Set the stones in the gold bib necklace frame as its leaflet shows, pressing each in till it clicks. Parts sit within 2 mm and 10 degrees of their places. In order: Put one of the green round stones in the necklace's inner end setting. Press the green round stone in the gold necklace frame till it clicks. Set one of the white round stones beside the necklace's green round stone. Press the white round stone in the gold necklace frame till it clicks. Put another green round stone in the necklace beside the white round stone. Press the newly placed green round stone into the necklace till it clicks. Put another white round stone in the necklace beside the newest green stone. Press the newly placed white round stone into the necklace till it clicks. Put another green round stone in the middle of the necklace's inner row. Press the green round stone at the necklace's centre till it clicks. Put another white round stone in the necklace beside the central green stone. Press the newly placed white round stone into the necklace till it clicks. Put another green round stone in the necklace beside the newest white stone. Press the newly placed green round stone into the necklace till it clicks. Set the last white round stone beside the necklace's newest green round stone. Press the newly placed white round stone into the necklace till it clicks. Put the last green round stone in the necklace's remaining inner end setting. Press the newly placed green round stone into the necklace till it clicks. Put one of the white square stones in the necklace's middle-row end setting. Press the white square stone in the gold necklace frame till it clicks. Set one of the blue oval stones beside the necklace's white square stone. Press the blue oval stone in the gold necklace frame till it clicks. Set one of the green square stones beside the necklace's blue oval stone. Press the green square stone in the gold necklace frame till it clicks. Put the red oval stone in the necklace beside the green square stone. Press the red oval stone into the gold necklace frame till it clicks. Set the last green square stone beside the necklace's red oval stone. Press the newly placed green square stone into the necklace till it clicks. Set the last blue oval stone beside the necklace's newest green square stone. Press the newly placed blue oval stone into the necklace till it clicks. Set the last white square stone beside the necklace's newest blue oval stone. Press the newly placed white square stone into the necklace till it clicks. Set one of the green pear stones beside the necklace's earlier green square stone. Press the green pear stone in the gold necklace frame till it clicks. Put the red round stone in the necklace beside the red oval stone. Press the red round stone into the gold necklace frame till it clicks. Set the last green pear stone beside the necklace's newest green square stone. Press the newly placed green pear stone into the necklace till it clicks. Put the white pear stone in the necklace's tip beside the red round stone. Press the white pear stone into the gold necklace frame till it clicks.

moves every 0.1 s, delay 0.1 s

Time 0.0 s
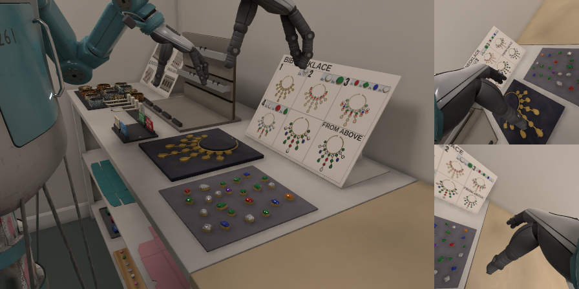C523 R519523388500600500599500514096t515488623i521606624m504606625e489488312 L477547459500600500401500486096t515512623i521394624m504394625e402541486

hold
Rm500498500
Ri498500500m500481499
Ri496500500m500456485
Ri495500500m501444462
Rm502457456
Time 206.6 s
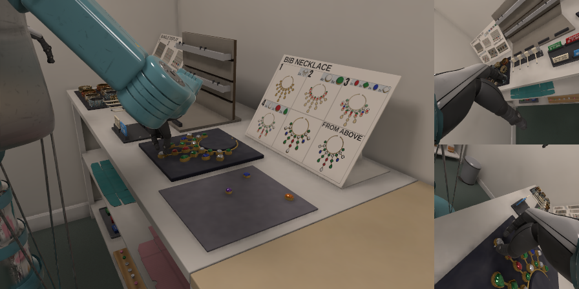C523 R460597471500600500432500573013t515527624i515566625m507544569e474536386 L350547533500600500449500414096t515512623i521394624m504394625e282541491

R491498510m499500502
R494502507m499500502
R498505503
R500506501m500500502
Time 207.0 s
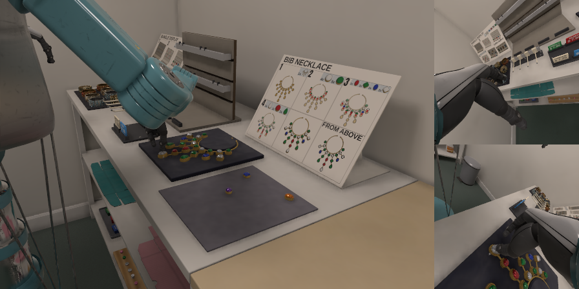C523 R457597474500600500432500573013t515527624i516566625m506544572e473537389 L350547533500600500449500414096t515512623i521394624m504394625e282541491

R500506500
R500506499
R500506499m500500501
hold
hold
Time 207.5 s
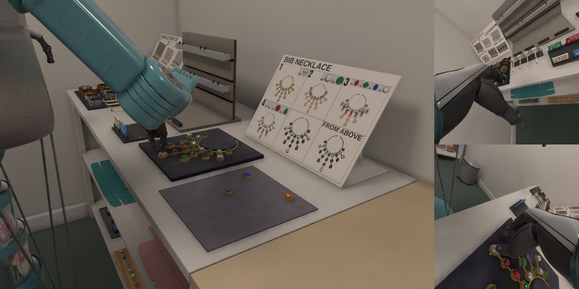C523 R457598475500600500432500573014t515527624i516567625m506544574e472538389 L350547533500600500449500414096t515512623i521394624m504394625e282541491

R500499499
R500491499
R499476499
R496464497
R491461494
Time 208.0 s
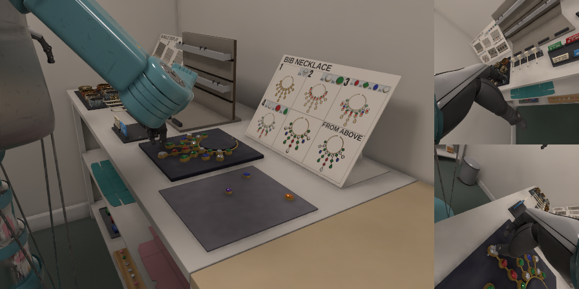C523 R457593474500600500432500573014t515527624i516567625m506544574e474537388 L350547533500600500449500414096t515512623i521394624m504394625e282541491

R485464492
R479469488
R474474484
R470481482
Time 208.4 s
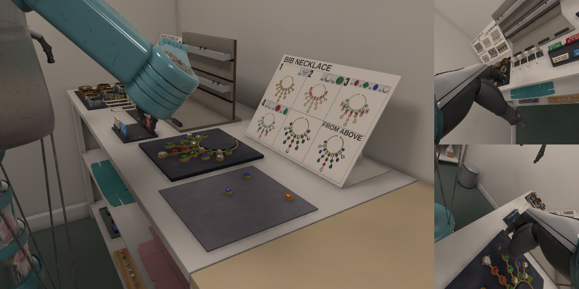C523 R451578471500600500432500573014t515527624i516567625m506544574e478532385 L350547533500600500449500414096t515512623i521394624m504394625e282541491

R468488481
R472494484
R479498488
R489500494
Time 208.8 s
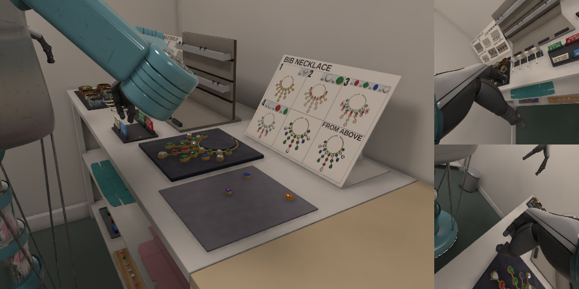C523 R438572464500600500432500573014t515527624i516567625m506544574e477531380 L350547533500600500449500414096t515512623i521394624m504394625e282541491

R496500498
hold
hold
hold
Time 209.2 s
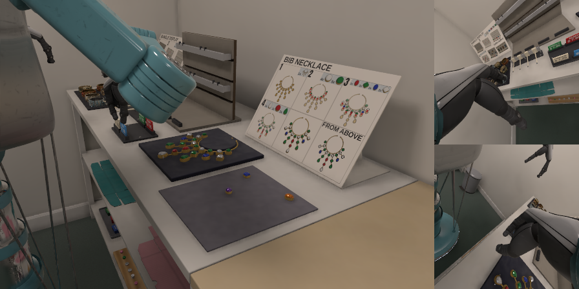C523 R435572462500600500432500573014t515527624i516567625m506544574e476532379 L350547533500600500449500414096t515512623i521394624m504394625e282541491

hold
hold
hold
hold
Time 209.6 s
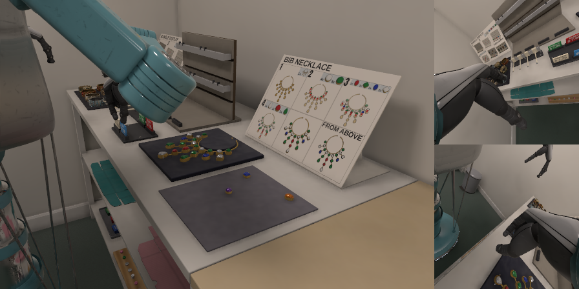C523 R435572462500600500432500573014t515527624i516567625m506544574e476532379 L350547533500600500449500414096t515512623i521394624m504394625e282541491

hold
hold
hold
hold
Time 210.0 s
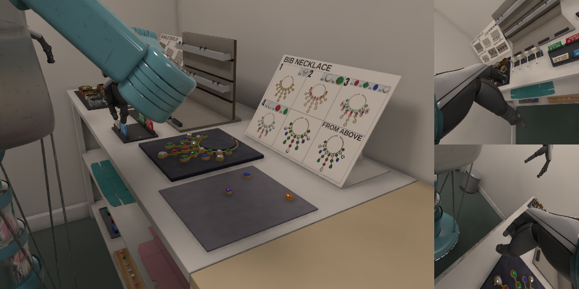C523 R435572462500600500432500573014t515527624i516567625m506544574e476532379 L350547533500600500449500414096t515512623i521394624m504394625e282541491

done
